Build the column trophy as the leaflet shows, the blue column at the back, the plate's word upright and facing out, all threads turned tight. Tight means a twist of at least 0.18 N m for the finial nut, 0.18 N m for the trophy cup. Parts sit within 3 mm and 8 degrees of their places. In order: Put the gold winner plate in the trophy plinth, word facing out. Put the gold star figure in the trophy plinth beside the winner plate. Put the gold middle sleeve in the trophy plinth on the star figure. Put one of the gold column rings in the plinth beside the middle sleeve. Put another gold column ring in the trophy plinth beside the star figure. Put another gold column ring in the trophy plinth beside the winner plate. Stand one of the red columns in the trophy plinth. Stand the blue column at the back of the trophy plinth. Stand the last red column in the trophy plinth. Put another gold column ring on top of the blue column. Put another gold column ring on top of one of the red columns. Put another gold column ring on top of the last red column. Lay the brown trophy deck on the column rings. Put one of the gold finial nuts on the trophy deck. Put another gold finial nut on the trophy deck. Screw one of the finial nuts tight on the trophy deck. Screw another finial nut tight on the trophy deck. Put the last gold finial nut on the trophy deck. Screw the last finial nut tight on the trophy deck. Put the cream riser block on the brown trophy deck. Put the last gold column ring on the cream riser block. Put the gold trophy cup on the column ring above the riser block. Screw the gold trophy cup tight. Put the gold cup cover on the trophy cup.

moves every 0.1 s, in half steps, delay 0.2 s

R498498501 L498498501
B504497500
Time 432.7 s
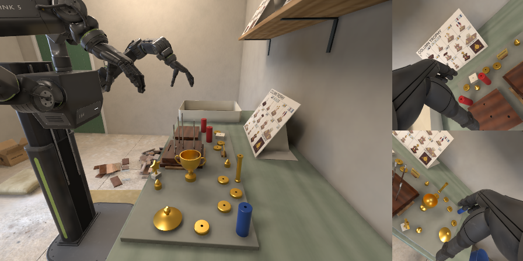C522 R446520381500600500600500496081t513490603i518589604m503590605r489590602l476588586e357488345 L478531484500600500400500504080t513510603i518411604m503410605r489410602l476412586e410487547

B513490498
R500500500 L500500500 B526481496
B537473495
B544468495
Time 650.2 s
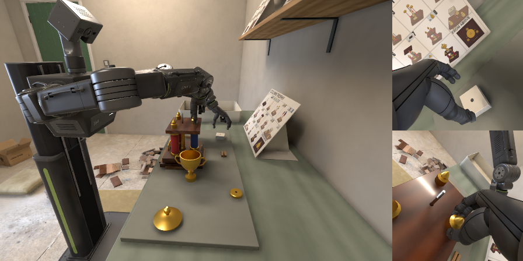C522 R495561435500600498501502600019t512525604i520556605m505555605r492534552l483533547e450516357 L531589488498600492403500523063t512499605i520423605m505423606r492466556l482467550e449521535

R496496501504644499500
R496496501504642499500m500495498r500500498l500500498e448356606
R498496501501644498500e474410601
R500496500501648496500e507472583
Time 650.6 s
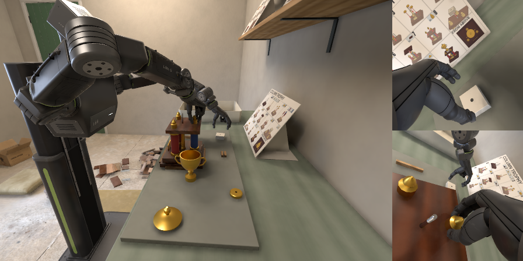C522 R494561435499600499571502571019t511524604i520555605m505554604r492534550l482533545e442495357 L531589488498600492403500523063t512499605i520423605m505423606r492466556l482467550e449521535

R502496499501654496500t505517495r500501498l500501499e525504584
R502496499500656494500
R500496500499658496500e522510625
R500496500497658497500
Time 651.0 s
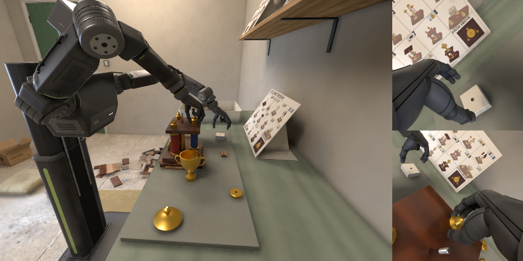C522 R494561435498600501599502490019t511524604i520555605m505554604r492535548l482534543e440485375 L531589488498600492403500523063t512499605i520423605m505423606r492466556l482467550e449521535

R498496501498642499500e504510634
R498496501498598499500t505519494i499494498m500496499r499501499l500501499
hold
R498496499498522501500
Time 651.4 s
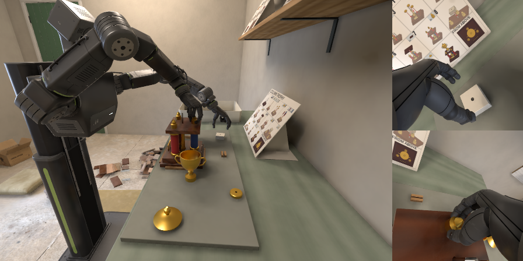C522 R494561435500600501570501429019t510523604i520554605m505554604r492535547l482534543e442486389 L531589488498600492403500523063t512499605i520423605m505423606r492466556l482467550e449521535

hold
hold
hold
Rt504512497i499496499m500497499
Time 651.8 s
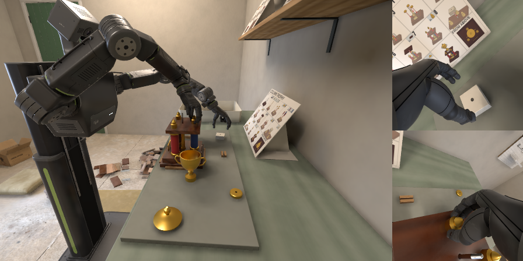C522 R494561435500600500559500419019t511523604i520554605m505554605r491536547l482535542e441486396 L531589488498600492403500523063t512499605i520423605m505423606r492466556l482467550e449521535

Rt501502500i500499500m500499500
R499498498t500499500i500501500m500501500
R498500499501490502500t500499500i500502500m500502500
R498500501501452502500t501499500i500503500m500503500e509504452
R496500499500408500500t501499500i500503500m500503500
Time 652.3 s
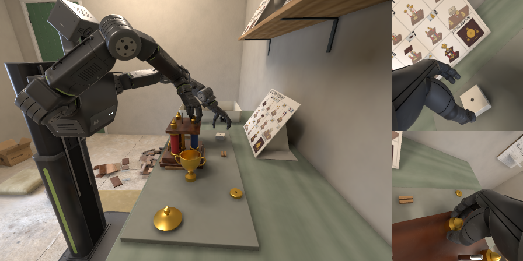C522 R495561435500600500559500419023t510520605i520555605m505555605r491536547l482535542e441486396 L531589488498600492403500523063t512499605i520423605m505423606r492466556l482467550e449521535

R496500499500372500500t501496499i500504500m500504500r500500501l500499502
R494500500502352499500t501497499r500499503l500499504e510530350
R494498500502346501500t501498500r500498506l500499503e513556337
R496498499502344499500t501500500i500501500m500501500r500500504l501499505
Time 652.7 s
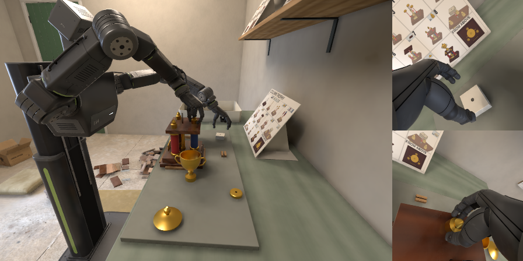C522 R495561435500600499588500453029t511518604i520559605m505559605r491536547l481534543e442486387 L531589488498600492403500523063t512499605i520423605m505423606r492466556l482467550e449521535

R497498497502344499500i500501500r500500502
R497498497501344498500r500500502
R499498496503344497500
R501496496503346497500r500500502l500500501
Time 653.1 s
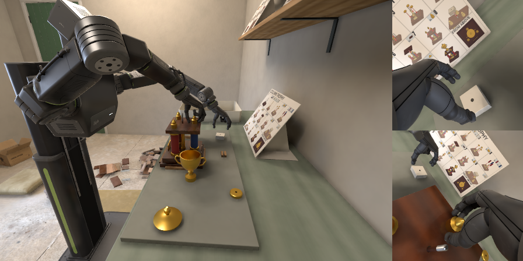C522 R494562435498600499594502533032t512517604i520561605m505561605r491535552l482533549e443494363 L531589488498600492403500523063t512499605i520423605m505423606r492466556l482467550e449521535

R503496495506348498500
R503498497506346500500r500500501e540616510
R499500498507344502500e547596549
R498498501507346502500t500502500i500498500m501498500r500499501e548566582
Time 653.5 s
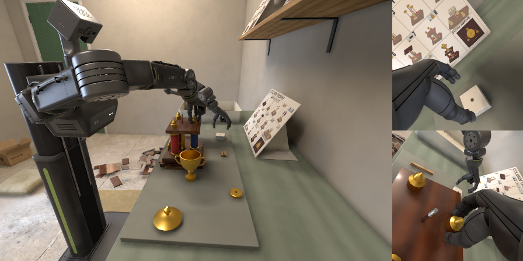C522 R494561435500600497541503591032t512517604i520561605m505561605r491534554l482533550e446509352 L531589488498600492403500523063t512499605i520423605m505423606r492466556l482467550e449521535

R495498504507382502500t500507500i500493500m501493500
Rt500504500i500496500m500497500
Rt501505499i499498499m500499499r500500499
R495498497502494501500t501509497i499497498m500498498r500500498l501500498e503494510
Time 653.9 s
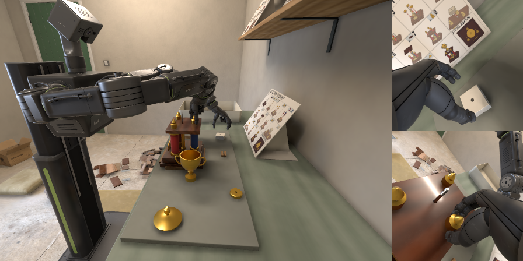C522 R495561435501600499469501595024t512521604i520558605m506557605r491533555l482533550e452521360 L531589488498600492403500523063t512499605i520423605m505423606r492466556l482467550e449521535

R497498497500538500500i499497499r500500497
R498498499500586500500t501507499i500497500m500497500
R496496499500626500500t502508499i500496500m499496500r500500498l501500498e457438429
R496496499502646499500t502510498i499494499m499496499r500500498
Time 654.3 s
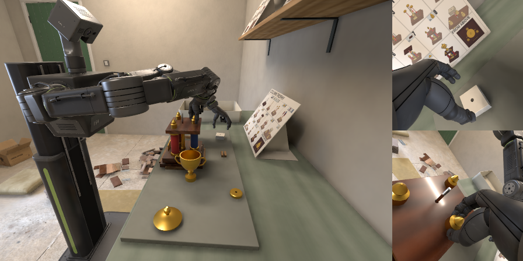C522 R495561435500600500470500595021t512524603i520557605m506556604r491533553l482533548e453521362 L531589488498600492403500523063t512499605i520423605m505423606r492466556l482467550e449521535

R494496500504652499500t502512497i499493498m500496498r500500498l500500498
R494496502504650499500t503514496i499492498m500495498r500500498l500500498e447352525
R494496502506648498500r500500498
R494496502503648497500t504516495i499491498m500494498r500501498l500501498
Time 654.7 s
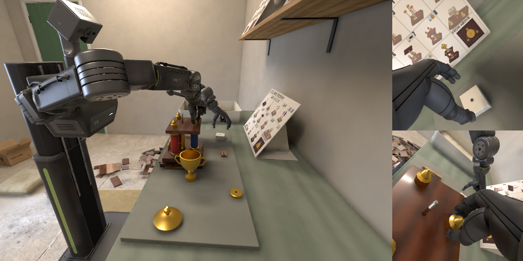C522 R495562435499600498544502590019t511524604i520556605m505554604r492533551l482533546e446509353 L531589488498600492403500523063t512499605i520423605m505423606r492466556l482467550e449521535

R496496501501650498500r500501498e475402613
R498496501501654496500t505516495e507462602
R501496502498656494500e529504596
R501496502498658494500e529512612
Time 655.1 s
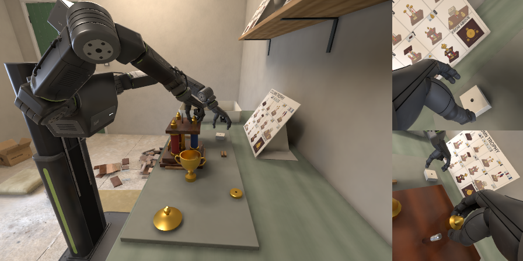C522 R494562435497600500594503533019t510524604i520556605m505555604r492534548l482534544e439487364 L531589488498600492403500523063t512499605i520423605m505423606r492466556l482467550e449521535

R501496502499658496500e519506634
R499496502497656497500t506515496i498493498m500495499r500501499l500501499e504502650
R499496502497624497500t503507498i499497499m500498499e494500628
R499496502497578497500t500501500i500501500m500501500r500499500l500500501
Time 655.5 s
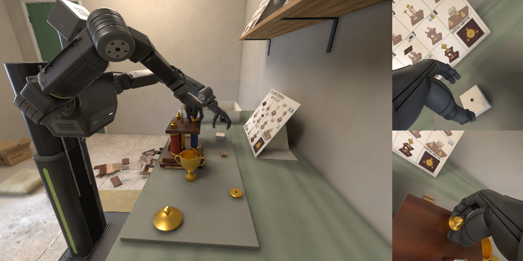C522 R494562435498600501588502452019t510523604i520554605m505553604r492534548l482534544e442487380 L531589488498600492403500523063t512499605i520423605m505423606r492466556l482467550e449521535

Rt500499500i501502500m500501500r500499501l500499501
Ri501502500m500501500
R498498499498472501500t501499500i500503500m500502500e508506471
R498498499500422500500t501497499i500504500m500503499
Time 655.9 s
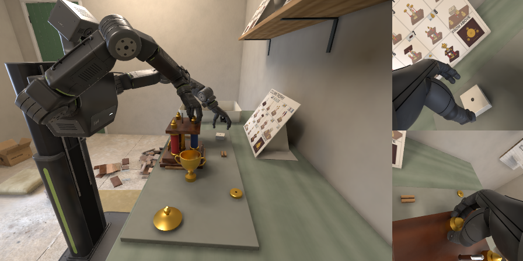C522 R494561435500600500560500420023t509521604i520556605m505555605r492534548l482534544e441486395 L531589488498600492403500523063t512499605i520423605m505423606r492466556l482467550e449521535

R498498499500380500500t501497500m500503499
R495500497500356500500t500498500e507518359
R493498498500348500500t500499500m500501500r500500501l501500501e511548339
R496498499502344499500t501500500m500501501r500500503l501499503
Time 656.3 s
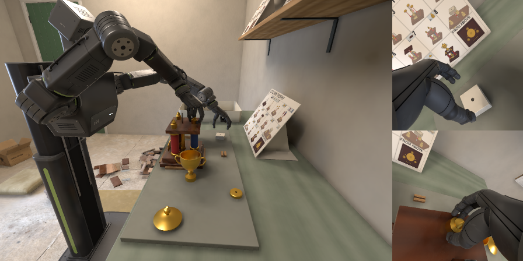C522 R495561435499600500586500448029t510518604i521560605m505559604r492534548l482534544e442486388 L531589488498600492403500523063t512499605i520423605m505423606r492466556l482467550e449521535

R498498499502344499500m500502501r500499503
R499498496502342499500t502500501i499501500r500501504
R499498496503344497500r500501503l500500501
R501496496505346496500r500501503l500500501
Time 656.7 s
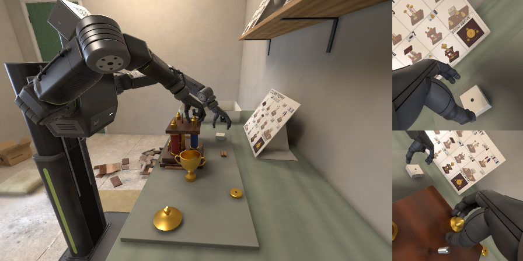C522 R494562435498600499596502527030t511518604i521560605m505560605r492533551l482533547e443493365 L531589488498600492403500523063t512499605i520423605m505423606r492466556l482467550e449521535

R503496495506348498500l500500501
R503498497506346498500l500500501e537616498
R499500498506344500500l500500501e544596538
R498498501507342502500t500501500r500499501l500500502
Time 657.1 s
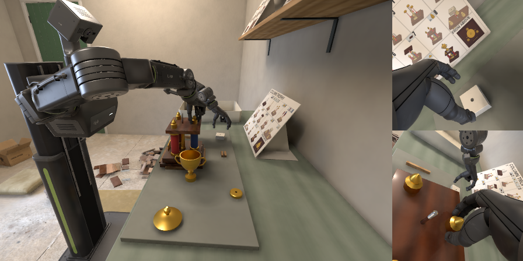C522 R494561435499600497546503589031t512518605i520561605m505561605r492534555l482533548e445508352 L531589488498600492403500523063t512499605i520423605m505423606r492466556l482467550e449521535

R495496504507370502500t500506500i500495501m500495501e542542584
R495496504507414502500i500489501m500490501
Rt500506500i500492500m500495500
R496498499502486501500t500500499i500498499m500497499
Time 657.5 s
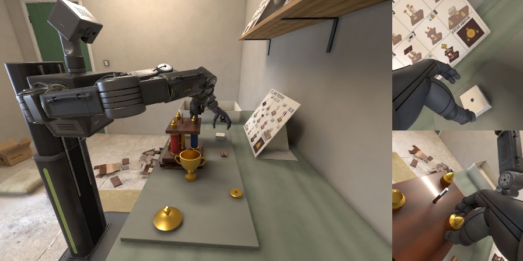C522 R495561435500600499472501596026t512521605i520559606m505558606r492533556l482533550e452521359 L531589488498600492403500523063t512499605i520423605m505423606r492466556l482467550e449521535

R497500497500526500500t501509498i499495498m500498498r500500499
R497500497500574500500t501516496i499492498m500494498r500500498l500500498e477476448
R497498497500616500500t501515496i499492498r500500497l501500498
R495498497500642500500t502514496i499491498e451414437
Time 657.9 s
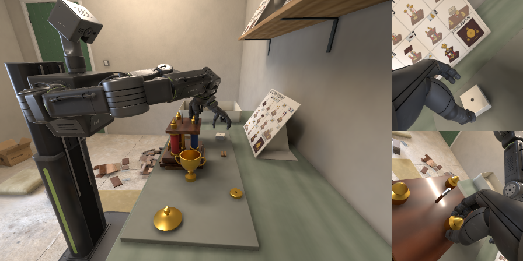C522 R495561435500600500467500594021t512522605i520555606m505554605r492533555l482533550e453521363 L531589488498600492403500523063t512499605i520423605m505423606r492466556l482467550e449521535

R496498499502648499500t503515495i498490497m500494497r500500498l501501498
R496498499504648499500t503517495i498489497m500492497r500500498
R496496501506646498500t503518494r500500498l500500498e449348554
R496496499503644497500r500500498l500500498
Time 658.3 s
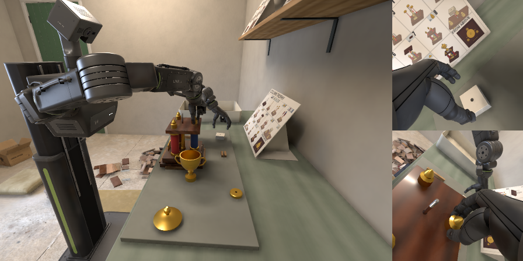C522 R495562435499600498538503593019t512523604i520555606m505554605r492533552l483533547e447510353 L531589488498600492403500523063t512499605i520423605m505423606r492466556l482467550e449521535

R496496499501646498500t504519494r500500498e473394603
R498496499501652496500e500450598
R500496500499656496500r499501498l500500498e524496593
R500496500498658494500e527506611
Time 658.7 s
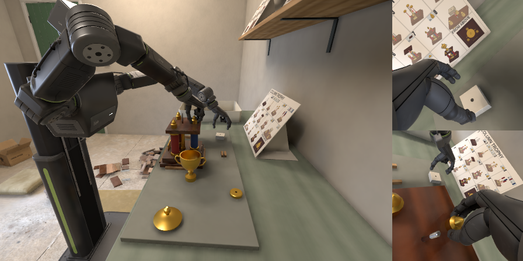C522 R494562435498600499591502540019t510524604i520554606m505554605r492533550l482534545e440489363 L531589488498600492403500523063t512499605i520423605m505423606r492466556l482467550e449521535

R498496501499658496500t506518494l500501499e519500634
R498498501497658497500e509500645
R498496501497640497500i498491497r500501499l500501499e496498642
R498496501498598499500
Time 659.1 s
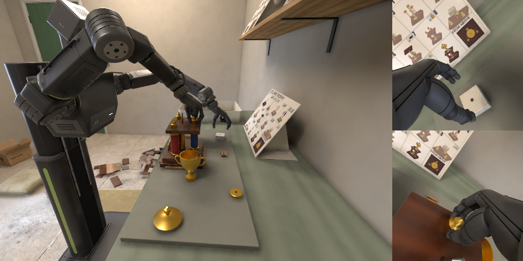C522 R494562435499600501591502460019t511522604i520554606m505553605r491534548l482534543e442487378 L531589488498600492403500523063t512499605i520423605m505423606r492466556l482467550e449521535

hold
hold
Rt507520494r500501499
hold
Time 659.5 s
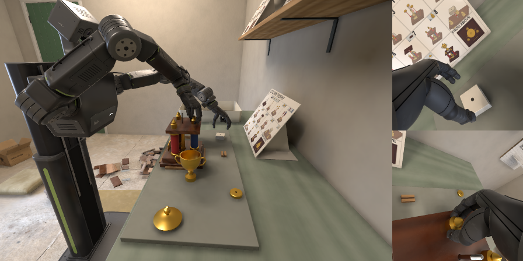C522 R494562435500600501560501420019t511523604i520554606m505554605r492535547l482535543e442487395 L531589488498600492403500523063t512499605i520423605m505423606r492466556l482467550e449521535

hold
Rt504512497i499495498m500496498
R500498500498498501500t500502500i500499500m500499500
Rt499499500i500501500m500501500
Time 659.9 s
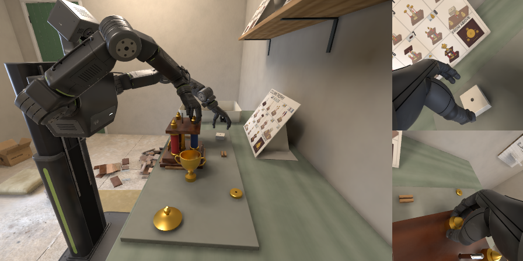C522 R494561435500600501558501419019t512523604i520554606m505554605r492536547l482535542e442487396 L531589488498600492403500523063t512499605i520423605m505423606r492466556l482467550e449521535

R498498501500490500500t500499500i500501500m500501500
R498498501500452500500t500499500i500502500m500502500e507500457
R498498499500408500500t501498500i500503500m500502500
R498498499500372500500t501495500i500506500m500506500r500500501l500499502
R496498499500354500500t501496500r500498505l500498504e509524352
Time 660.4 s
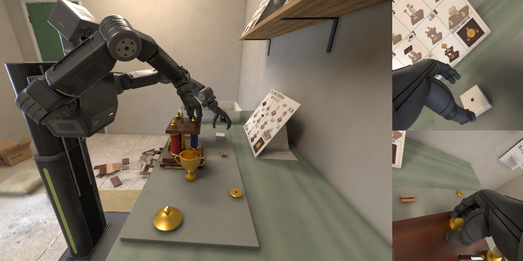C522 R495561435500600500563500422024t511520605i520556606m505556606r492536547l482535542e442487394 L531589488498600492403500523063t512499605i520423605m505423606r492466556l482467550e449521535

R494498500502346499500t501499500m500503500r500499504l500499503
R495498497502342499500r500500504l501499505
R497498497502342499500r500500504
R497498497501342498500r500499504
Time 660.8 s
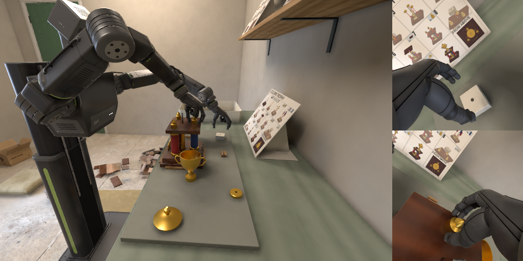C522 R494561435499600500598501482033t512516605i520561606m505562606r492534550l482533546e443488375 L531589488498600492403500523063t512499605i520423605m505423606r492466556l482467550e449521535

R499498496503346497500
R501498496505348496500l500500501
R503496497506348498500i500499500
R501498498506346500500e542618509
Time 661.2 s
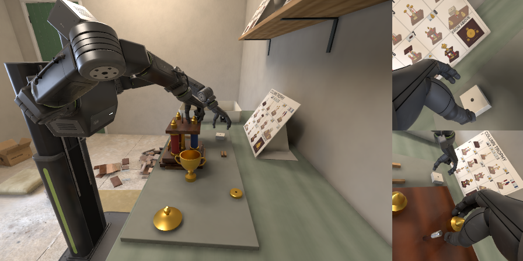C522 R494562435498600498580503561032t513517605i520562606m505561606r492534555l482533549e443499356 L531589488498600492403500523063t512499605i520423605m505423606r492466556l482467550e449521535

R499498498506342500500e546596547
R496498501507346502500t500503500i500497500m500497500e548566582
R495496504507382502500t500506500i500494500m500494500
Rt500506500i500494500m500494500
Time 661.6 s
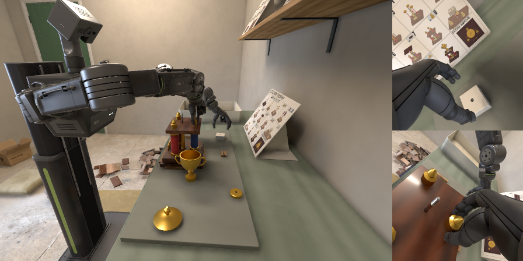C522 R495562435500600497512503599032t513517605i520561606m505561606r492534555l482533550e449516354 L531589488498600492403500523063t512499605i520423605m505423606r492466556l482467550e449521535

Rt500506500i500493500m500494500
R496498499502494499500t500501499i500497499m500499499
R497498497500538500500t500508497i499496498m500497498l500500499e489482474
R497500497500586500500t501515495i499493497m500494497r500500498l500500498
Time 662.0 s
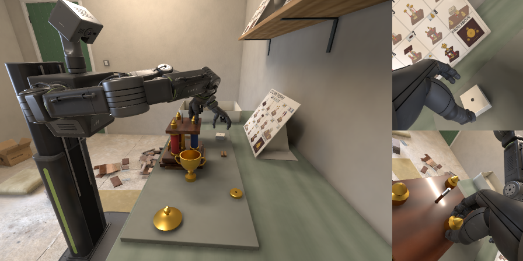C522 R495561435500600500463500593022t513521605i520556606m505555606r492534555l482533550e453521363 L531589488498600492403500523063t512499605i520423605m505423606r492466556l482467550e449521535

R497498497500626500500t502520494i498491497m500492497l501500498
R495496497502646499500t503518495r500500497l501500498e450404446
R496496499504648499500l501501498
R494496500504646499500r500500498
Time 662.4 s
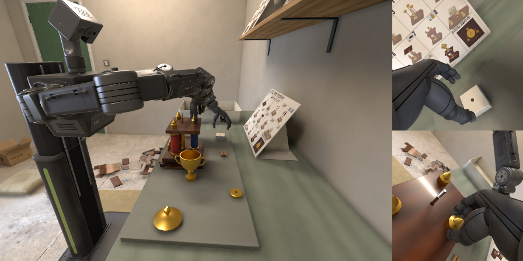C522 R495562435500600498495502600019t511523604i520555605m505554605r492534554l482533548e450517357 L531589488498600492403500523063t512499605i520423605m505423606r492466556l482467550e449521535

R494496500504644499500r500500498l500500498
R496496499503646497500e462374594
R496496501501650498500t505518495r500500498l500500498e481414603
R498496501501654496500e511470592
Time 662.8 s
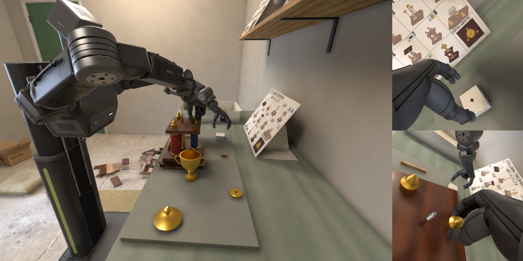C522 R494562435499600498567502574019t511523604i520555605m505554605r492534551l483533546e442497356 L531589488498600492403500523063t512499605i520423605m505423606r492466556l482467550e449521535

R498496501501656496500e527502596
R498496501498656494500t506517495r500501498l500501499
R499496502497658497500e517502636
R499498502497658497500t505517495e503498653
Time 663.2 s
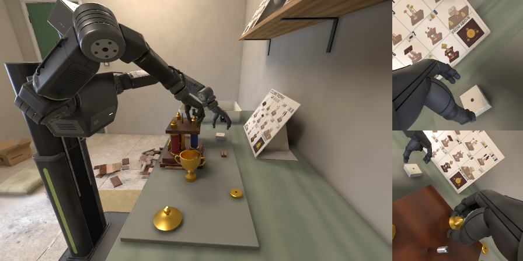C522 R494562435498600500600502504019t511524604i520555605m505554605r492534549l482533544e441487370 L531589488498600492403500523063t512499605i520423605m505423606r492466556l482467550e449521535

R499496502497628497500t502509498i500496499m500497499r500500501e492494637
R499496502497582497500t500501500i500501500m500501500l500499501
Rt500499500m500501500
Rt501499500i500502500m500501500
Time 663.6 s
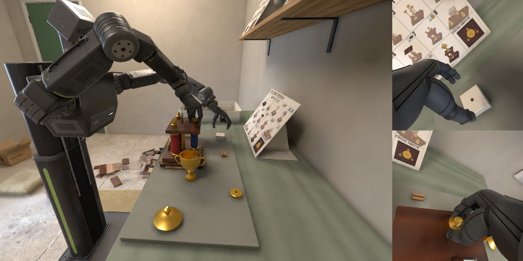C522 R494562435499600501567501426020t510523605i520555605m505554605r492534548l482534544e442487394 L531589488498600492403500523063t512499605i520423605m505423606r492466556l482467550e449521535

R498498499498478501500t501498500i500502500m500501500e507506479
R498498499500436500500t501497500i500504500m500503500
R498500499500396500500t501496500i500504500m500505500r500500502l500500501
R498500499502374499500t501498500r500498503l500500503
